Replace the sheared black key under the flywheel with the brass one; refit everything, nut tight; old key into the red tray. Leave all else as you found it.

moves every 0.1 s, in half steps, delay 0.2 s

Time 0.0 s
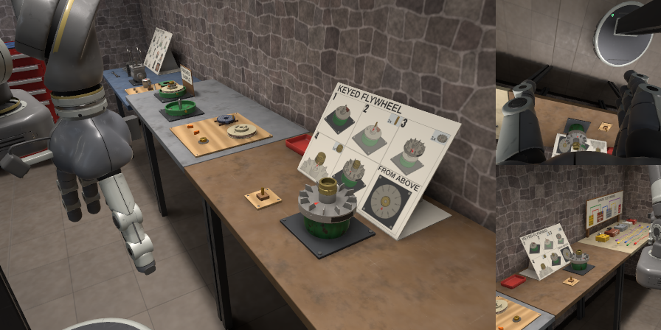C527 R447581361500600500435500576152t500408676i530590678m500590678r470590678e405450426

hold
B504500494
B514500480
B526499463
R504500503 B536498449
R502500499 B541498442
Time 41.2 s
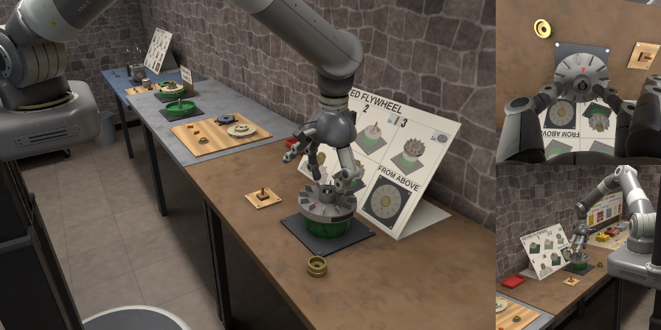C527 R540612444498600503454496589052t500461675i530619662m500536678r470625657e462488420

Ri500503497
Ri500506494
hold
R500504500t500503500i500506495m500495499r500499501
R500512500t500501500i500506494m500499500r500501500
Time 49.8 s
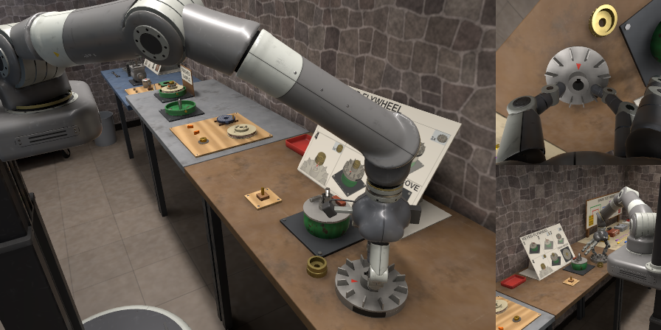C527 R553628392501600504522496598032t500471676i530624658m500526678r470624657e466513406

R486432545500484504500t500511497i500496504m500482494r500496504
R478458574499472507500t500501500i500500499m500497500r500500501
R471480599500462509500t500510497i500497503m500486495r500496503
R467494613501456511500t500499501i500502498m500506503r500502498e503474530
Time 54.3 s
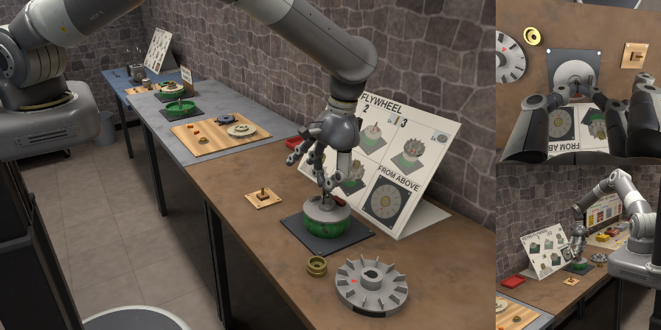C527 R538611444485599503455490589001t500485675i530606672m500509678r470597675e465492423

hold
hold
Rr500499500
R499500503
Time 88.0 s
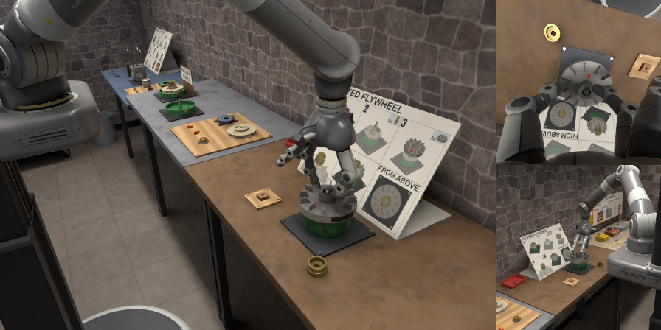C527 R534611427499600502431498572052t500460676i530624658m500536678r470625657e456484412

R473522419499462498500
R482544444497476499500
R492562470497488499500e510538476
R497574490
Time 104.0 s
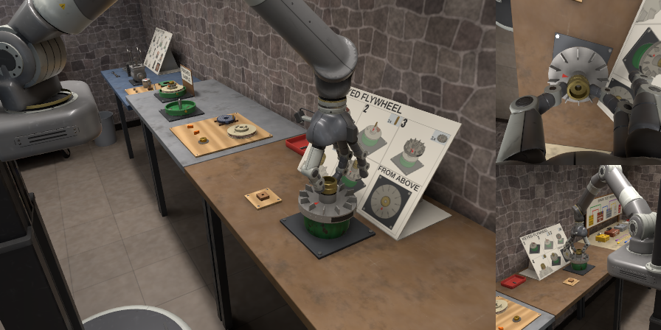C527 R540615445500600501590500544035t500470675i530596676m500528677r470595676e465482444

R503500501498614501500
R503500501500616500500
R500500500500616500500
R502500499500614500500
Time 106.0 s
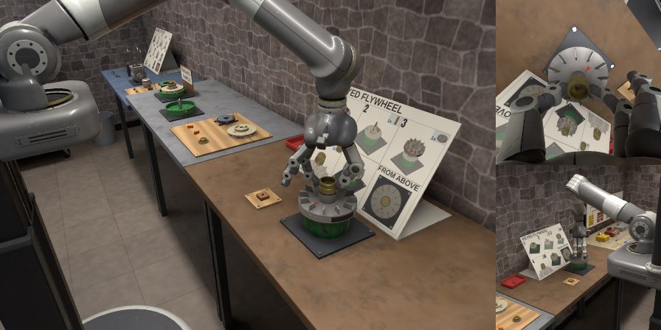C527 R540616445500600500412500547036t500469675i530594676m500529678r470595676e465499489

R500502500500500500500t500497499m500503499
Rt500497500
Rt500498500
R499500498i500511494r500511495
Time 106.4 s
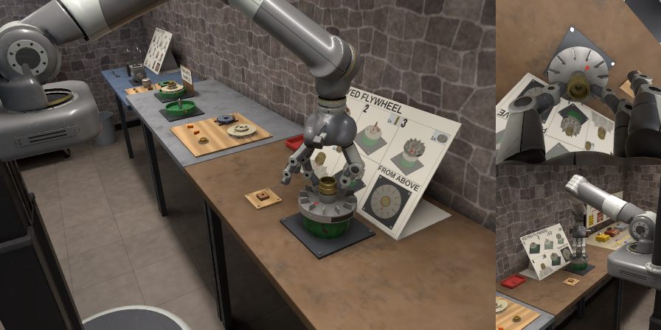C527 R540616445500600500413500549043t500466675i530595676m500533678r470595676e465499489

Rt500498501i500518490m500501501r500517491
R499500498i500520488r500517490
Ri500517488r500516489
Ri500512491r500513490
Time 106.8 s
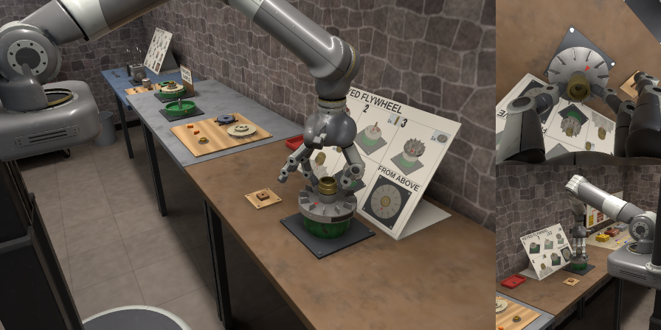C527 R540616445500600500413500549047t500464676i530611667m500534678r470609668e465499489

Ri500508493r500510492
Rr500506495
R500500500500486500500i500501499r500504497
R499500498500444500500
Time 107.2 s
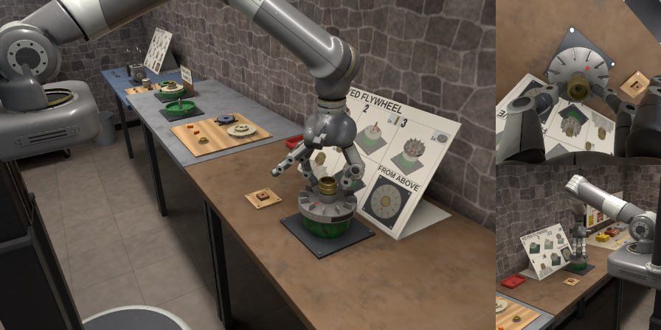C527 R540616445500600500412500548048t500463676i530620661m500535678r470623658e465499489

R499500498500404500500i500503497
R500500500500388500500i500504496
R500498500500386500500i500504496
R500498500500386500500
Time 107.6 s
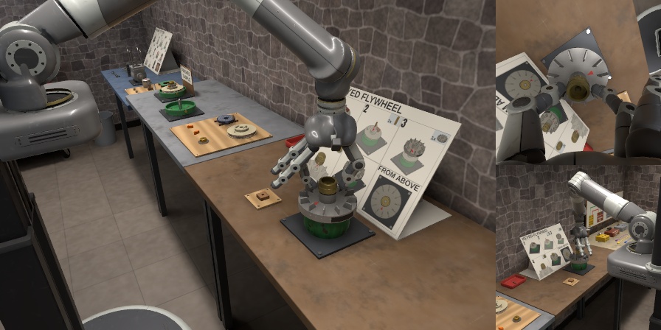C527 R540616445500600500403500478048t500463676i530620661m500535678r470625657e465494483

R500500500500386500500
R502500499500384500500
R502498499501386502500e501476444
R500498500501386502500m500501500
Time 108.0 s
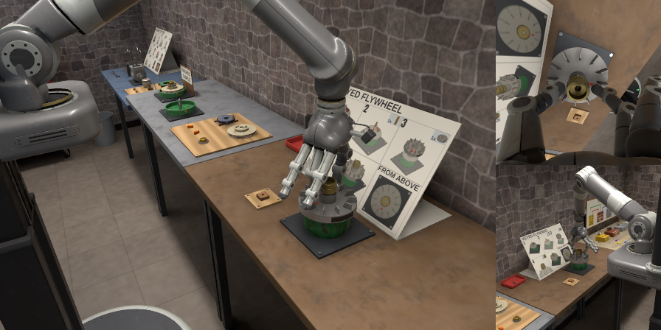C527 R540616445500600499457499410048t500463676i530621660m500535678r470625657e465488473

R500498500502386499500
R500500500502386499500
R500500500500386500500
R500500500500386500500
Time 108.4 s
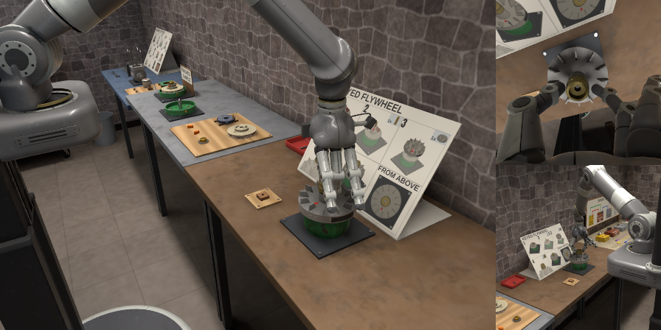C527 R540616445500600500543500410049t500463676i530621660m500535678r470625657e465484462

R498500501501386502500
R500500500500384500500
R500500500500386500500
R500498500500386500500
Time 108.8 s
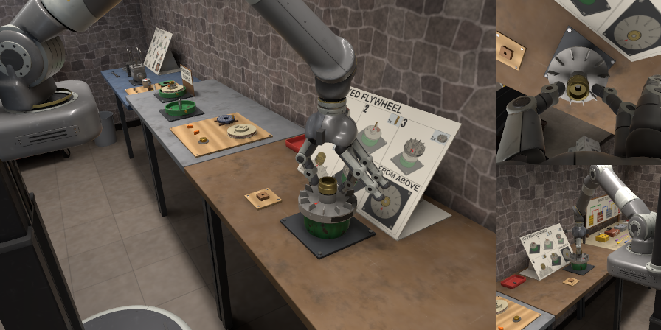C527 R540616445500600500597500478049t500463676i530621660m500535678r470625657e465482452

R500498500500386500500
R500500500500388500500
R498502501501390502500
R500500500501392502500i500505496
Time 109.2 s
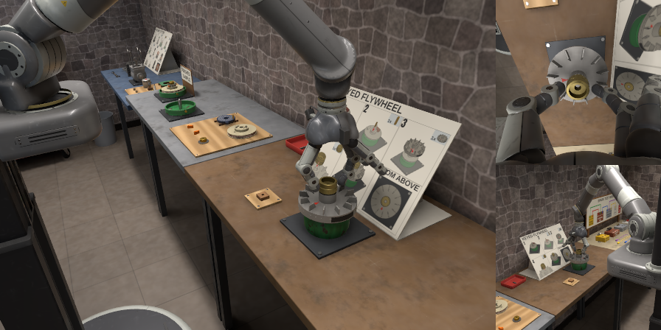C527 R540616445500600500579500561049t500463676i530621660m500535678r470625657e465482443

R500500500500392500500
R500500500500392500500i500503497
R498500501500392500500
R500500500500392500500
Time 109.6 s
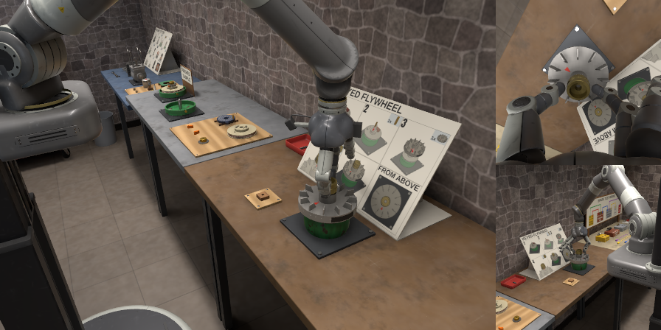C527 R540616445500600500507500600049t500463676i530625657m500535678r470625657e464484435

R500500500500394500500
R500500500500396500500
R500500500500396500500e496514461
R500500500500404500500e496520452
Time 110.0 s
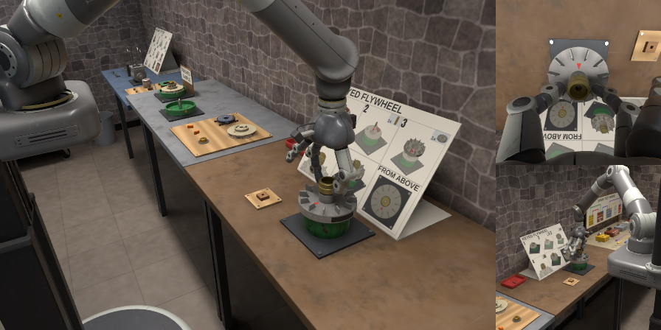C527 R540616445500600500439500579049t500463676i530625656m500535678r470625657e464486428

R499500498500420500500
R499500498500442500500t500508500m500492500
R499500503500468500500t500502499i500499501m500496499
R500500500500488500500t500511497i500495504m500484495r500496504
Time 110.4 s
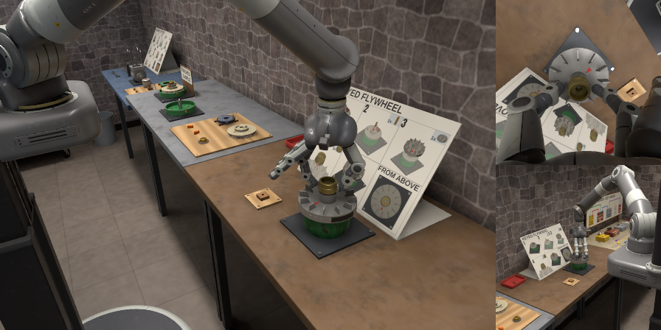C527 R540616445500600500404500528046t500464676i530625656m500534678r470625657e463489421

R500500500t500501500i500500501m500498500r500499500
Rt500511498i500497503m500483496r500497502
Rt500521494i500494505m500469489r500494505
Rt500527490m500459482r500492506
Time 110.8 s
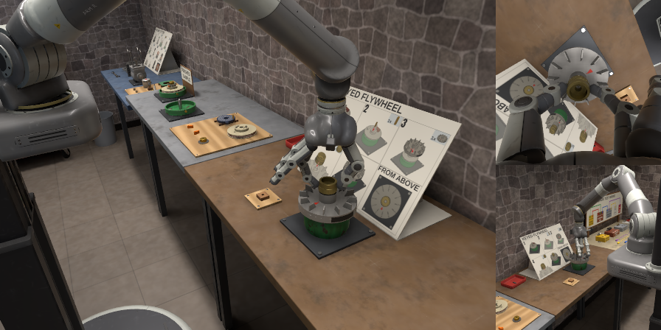C527 R540616445500600500403500523038t500469675i530623659m500530678r470622659e463489420

Ri500492506r500492506
Rt500527489i500492506m500459481r500492506
R501500502t500527490i500492505r500492505
Ri500492505r500492505
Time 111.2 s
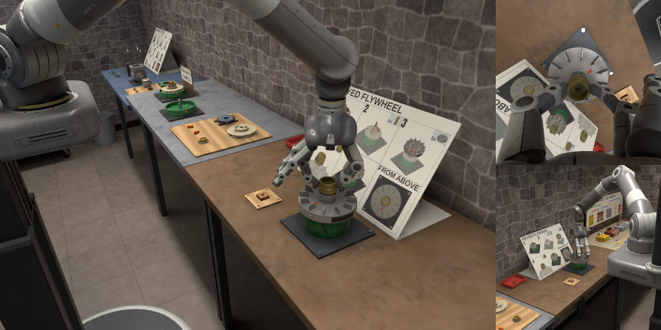C527 R540616445500600500403500523036t500470675i530613667m500529678r470612667e463489420

Ri500492505r500492505
Ri500492505r500492505
Ri500492505r500492504
R501500502500504500500i500494503r500492504
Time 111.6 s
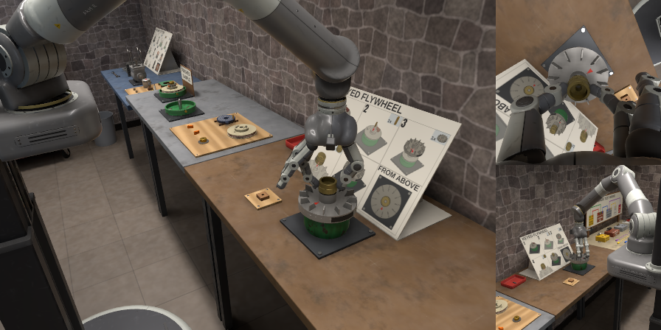C527 R540616445500600500403500524036t500470675i530603673m500529678r470602673e463489421

R501500502500538500500
R501500502500578500500e501484531
R501500502500598500500i500497501r500498501
R501500502499604498500
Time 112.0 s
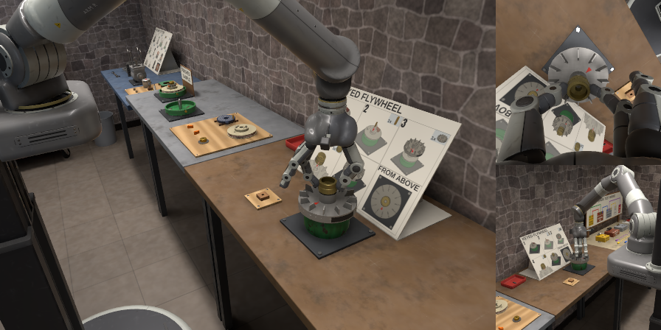C527 R540616445499600500414499551036t500470675i530598675m500529678r470596676e464488424

R501500502499606498500
R501500502500606500500
R504500503500606500500
R504500503500606500500
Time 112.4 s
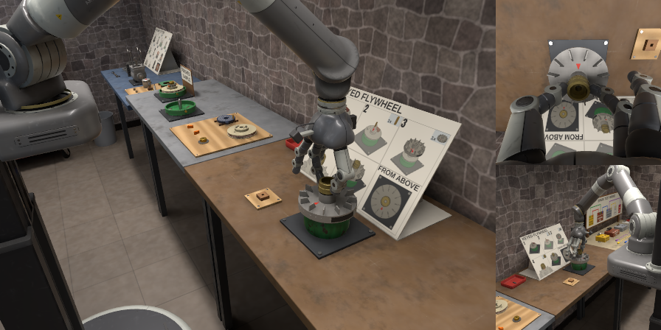C527 R540616445500600500478500598036t500470675i530595676m500529678r470595676e464485431

R503500501499608498500
R503500501499610498500
R503500501500610500500
R503500501500610500500
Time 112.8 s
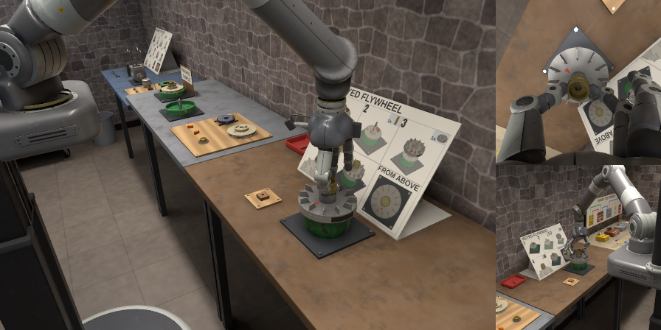C527 R540616445500600500567500575035t500470675i530595676m500529678r470595676e464483438

R504500500498610501500
R504500500498612501500
R503500501500614500500
R502500499500614500500
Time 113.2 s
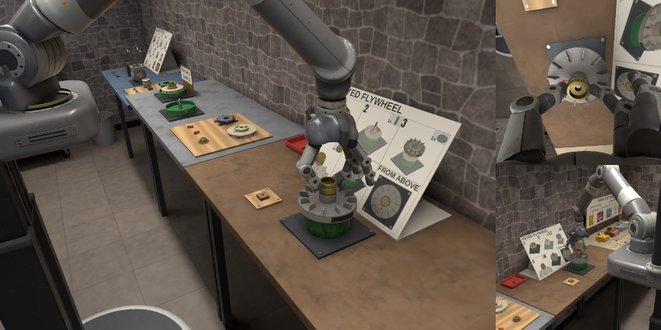C527 R540616445500600500600500509036t500470675i530595676m500528677r470595676e465483447

R502500499500616500500
R502500499499616498500
R502500499498616501500
R502502499500614500500
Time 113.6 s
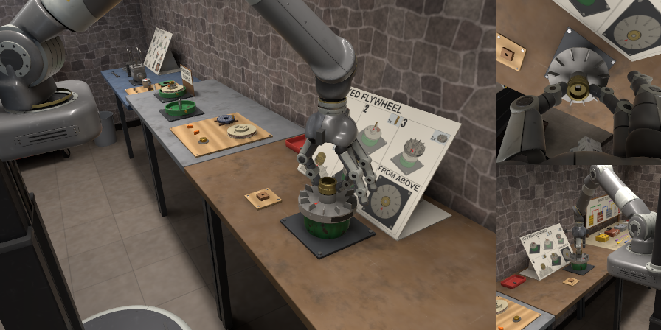C527 R540616445500600500561500421035t500470675i530595676m500528677r470595676e465483457

R502502499500614500500
R500500500500616500500
R500500500500616500500
R500502500500616500500
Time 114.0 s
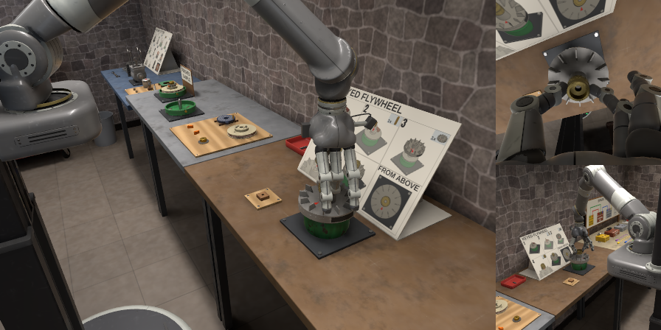C527 R540616445500600500487500401035t500470675i530595676m500529677r470595676e466486467

R500502500500614500500
R500502500500614500500
R500500500500616500500
R500500500500616500500
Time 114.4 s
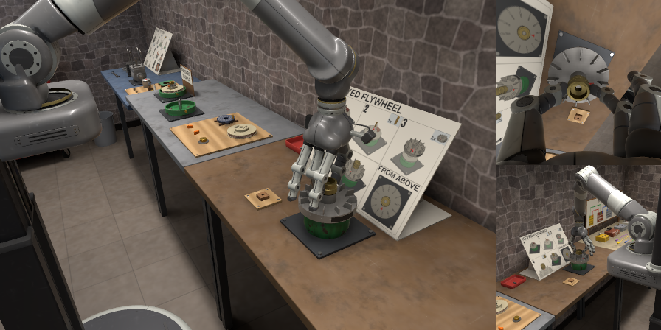C527 R540616445500600500415500448035t500470675i530595676m500529677r470595676e465490478

R501502502500612500500
R501500502500596500500
R501500502500574500500t500522492i500499500m500466487
R501502502500546500500t500508498m500486497
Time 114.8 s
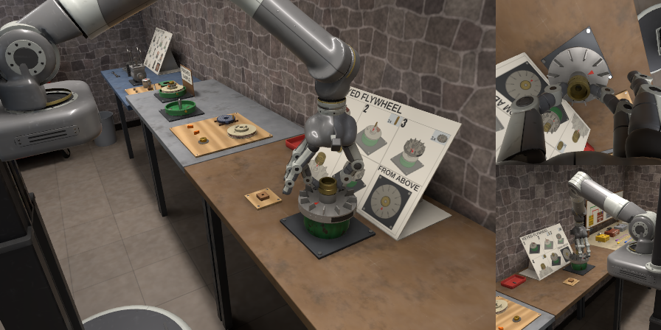C527 R540616445500600500404500528035t500470675i530595676m500529678r470595676e465497487

R501500502500520500500t500499500i500501500m500501500
R501500502500506500500t500498500i500501500m500501500
Rt500497500m500502500
Rt500496500m500503500
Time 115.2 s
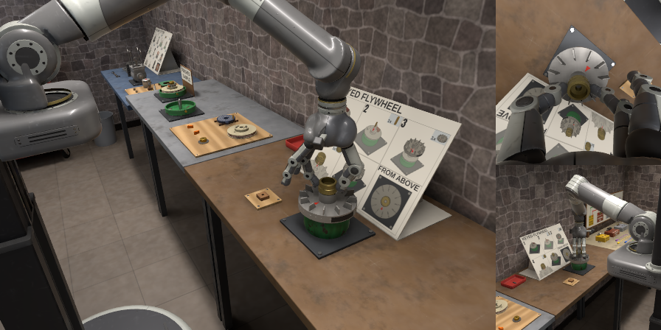C527 R540616445500600500413500549040t500468676i530596676m500532678r470595676e465499489

Rt500496500
Ri500503498r500504498
Ri500516491r500516491
R499500498t500499500i500520489r500520489
R498502497t500499500i500519488r500519488
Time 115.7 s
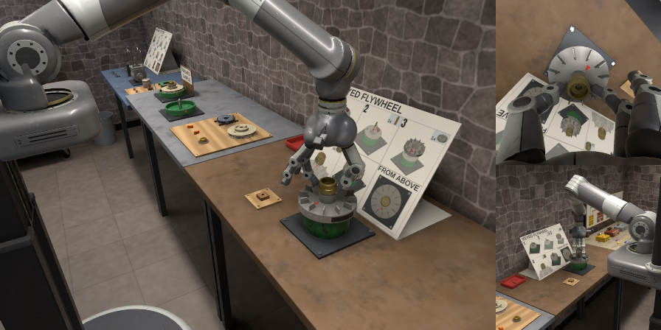C527 R540616445500600500413500549047t500464676i530600674m500534678r470600674e465499489

Ri500514490r500514489
Ri500506495r500506495
Rr500509492
Ri500505496
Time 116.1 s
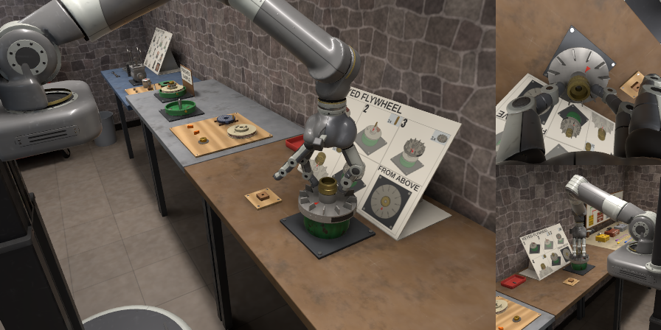C527 R540616445500600500413500549048t500463676i530619662m500534678r470617663e465500489

R500498500500480500500i500505496r500505496
R500500500500434500500m500501500r500504496
R500500500500400500500r500502498
R499498498500392500500
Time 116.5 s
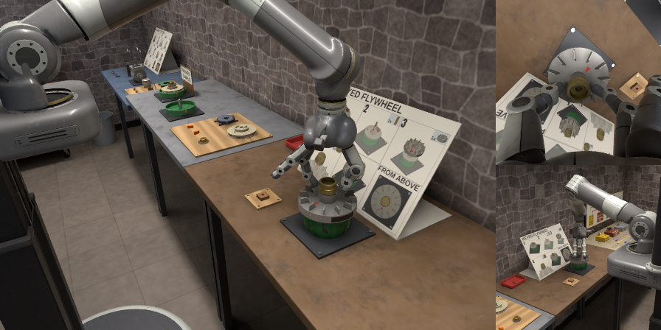C527 R540616445500600500404500527048t500463676i530623658m500535678r470624658e465497487

R500498500500392500500i500502498
R500500500500390500500
R500500500500390500500
R500498500500392500500i500503497
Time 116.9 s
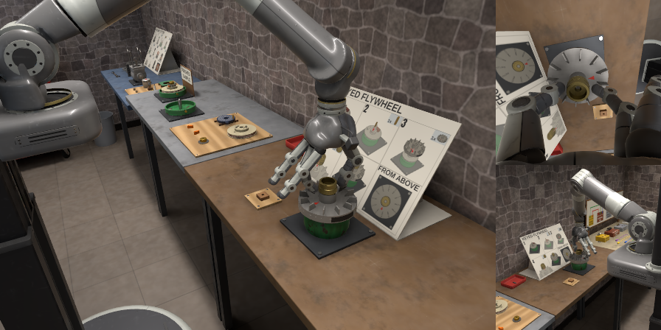C527 R540616445500600500411500455049t500463676i530623659m500535678r470625657e466491478

R500498500500392500500
R500500500501390502500
R500500500501392502500e500484447
R502498499502392499500
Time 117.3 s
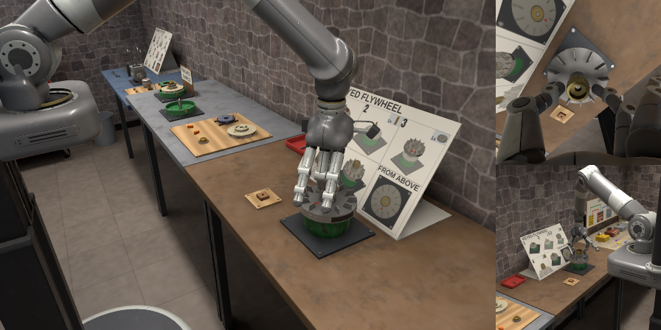C527 R540616445500600499475499403049t500463676i530623659m500535678r470625657e466486469

R500498500502390499500
R500500500500392500500
R498502501500392500500
R500500500500392500500
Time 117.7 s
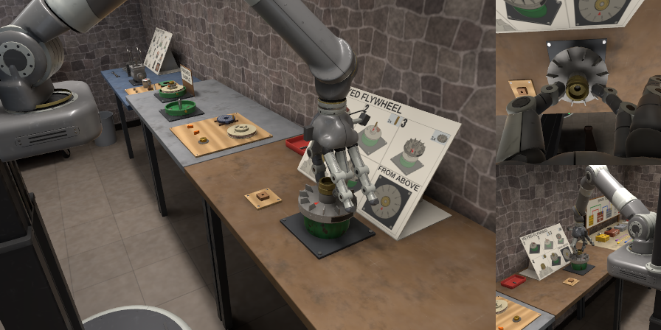C527 R540616445501600500557500418049t500463676i530622659m500535678r470625657e465483458

R500498500500392500500
R500498500501390502500
R500500500501390502500
R500500500500392500500
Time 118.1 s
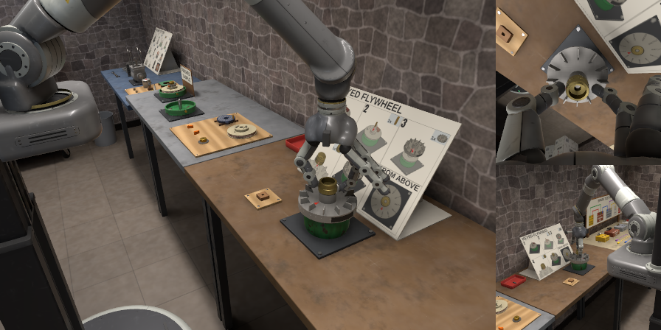C527 R540616445500600500599500488049t500463676i530622659m500535678r470625657e465483449

R500500500500392500500
R500500500500392500500
R500500500500392500500
R497500499500390500500
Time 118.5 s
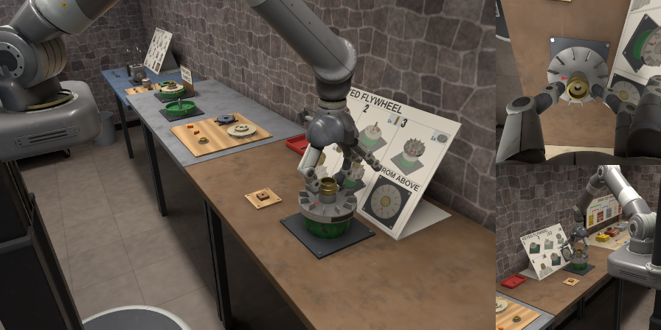C527 R540616445500600500567500574049t500463676i530622659m500535678r470625657e465483440

R497500499500390500500
R500500500500392500500
R500502500500392500500
R500500500500394500500
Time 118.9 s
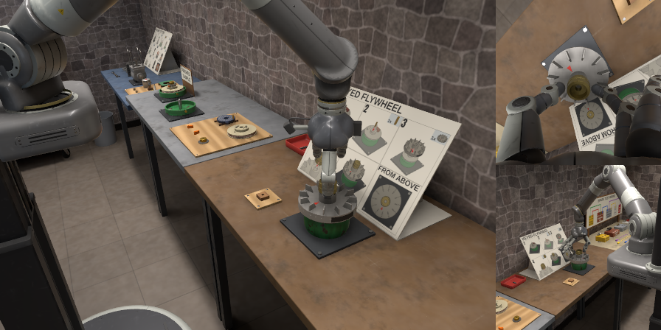C527 R540616445500600500498500600049t500463676i530622659m500535678r470625657e464485432

R500500500500402500500
R500500500500418500500
R500500500500438500500t500506500i500502498m500493500
R500500500500466500500t500512500m500487500
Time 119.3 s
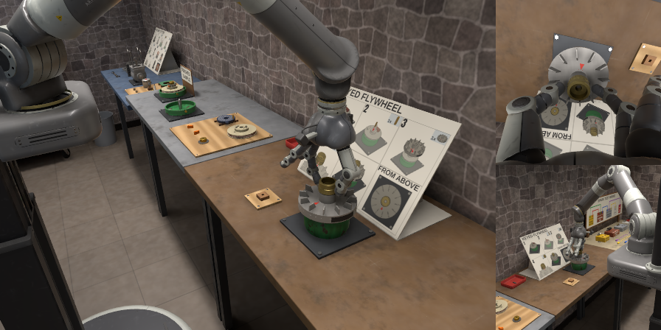C527 R540616445500600500424500565049t500463676i530622659m500535678r470625657e464487426

R500500500500488500500t500512500m500487500
R500500500t500505500m500498499
R500500500500500500500t500507497i500502498m500485494r500497502
Rt500517493i500498501m500469487r500493506
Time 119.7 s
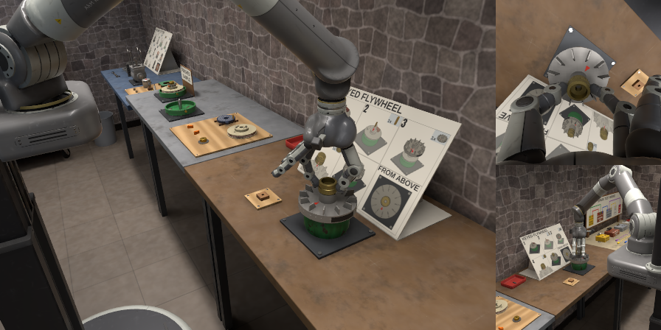C527 R540616445500600500414500551039t500469677i530621660m500531679r470625657e464487425

Rt500526488i500495504m500456479r500493506
Rt500526489i500493505m500458480r500492506
Rt500526490i500495504m500457481r500492506
Ri500497502r500492506
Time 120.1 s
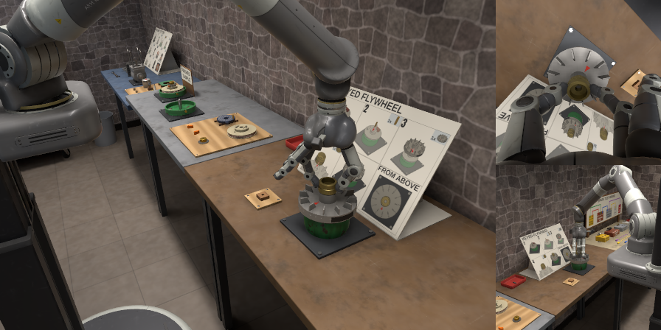C527 R540616445500600500414500551036t500470675i530611668m500529678r470616664e464487425

R501496502i500499501r500492505
Rr500492505
Ri500498501m500457480r500492505
Rr500492505
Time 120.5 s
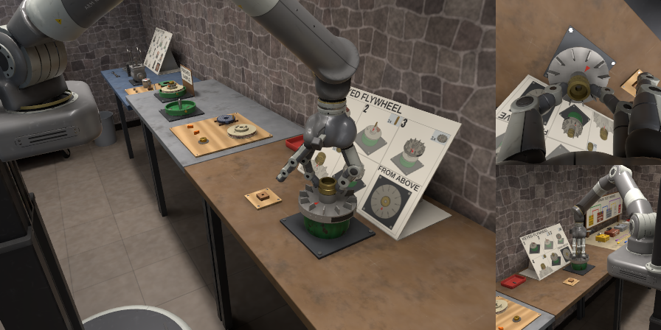C527 R540616445500600500414500552035t500470675i530609669m500529678r470607670e464487425

R501498502500502500500r500493504
R501498502500536500500i500496502
R501498502500578500500
R501498502500600500500i500495503r500498501
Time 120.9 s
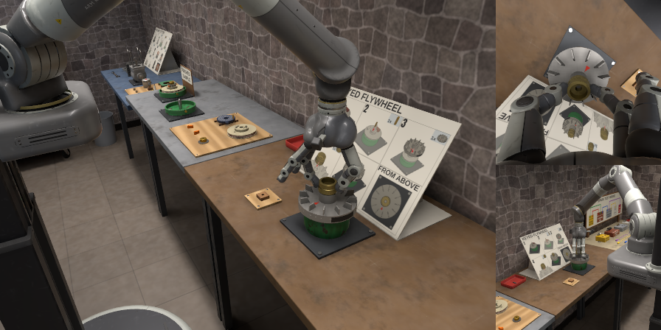C527 R540616445500600500421500561035t500470675i530606671m500529678r470599675e464487426

R501498502500604500500i500495502
R501498502500606500500
R501498502500608500500
R501498502500610500500i500495502r500499500
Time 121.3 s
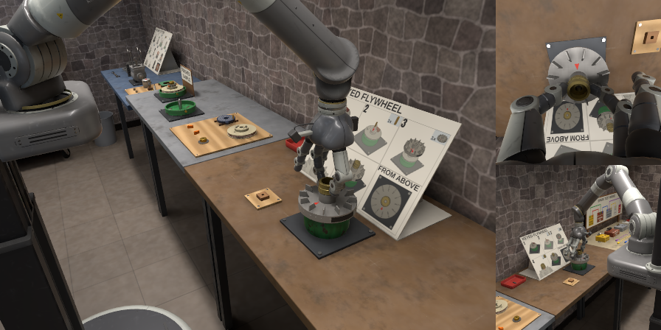C527 R540616445499600500487500599035t500470675i530600674m500529678r470598676e464485433

R503498501499610498500
R503498501499610498500e501494531
R503498501500610500500m500458481r500498500
R503498501500610500500
